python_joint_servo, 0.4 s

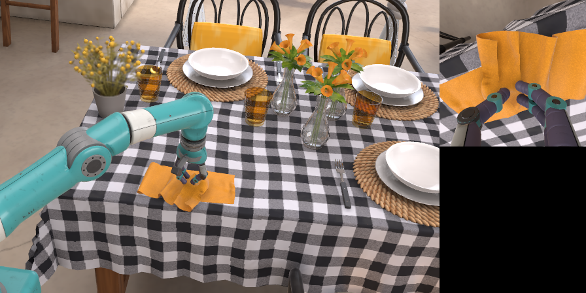R joints 47 60 34 -23 100 -153, 457 -382 804, 13 4 -99, 26 96 8, 7, tips 0 -11 122, 10 10 123, -10 11 123. Torso joints 380. Camera -504 -508 1628, 80 5 -59, 12 -99 7
arm.servo_j([0.819, 1.045, 0.588, -0.407, 1.740, -2.668])
arm.gripper.move(0.007)
arm.move_thumb(0.000, -0.011, 0.122)
arm.move_index(0.010, 0.010, 0.123)
arm.move_middle(-0.010, 0.011, 0.123)
torso.move(0.380)

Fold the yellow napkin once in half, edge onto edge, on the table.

arm.servo_j([0.848, 1.044, 0.688, -0.269, 1.589, -2.575])
arm.gripper.move(0.004)
arm.move_thumb(0.000, -0.010, 0.122)
arm.move_index(0.010, 0.009, 0.123)
arm.move_middle(-0.010, 0.009, 0.123)
